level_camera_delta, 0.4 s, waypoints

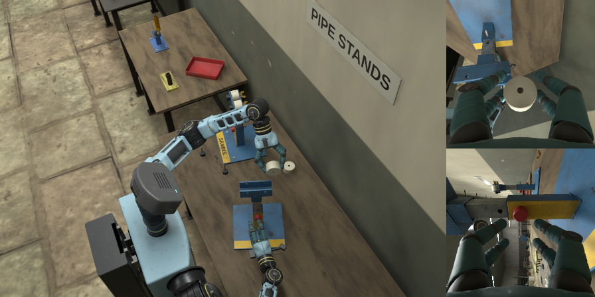R 1 1492 816, -24 1 97, 0 100 -1, 41, tips 18 -29 131, 19 28 131, -19 29 131, -19 -28 131. L 80 1253 937, 22 84 -49, 97 -24 3, 44, tips 18 30 131, 19 -30 131, -19 -32 131, -19 32 131. Base. Camera 2375, -6 77 63, 100 8 0

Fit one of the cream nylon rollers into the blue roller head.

R500500500500500500499t500500500i500500500m500500500r500500500 L466518465494504521501t500500500i500500500m500517496r500483497 B500500500
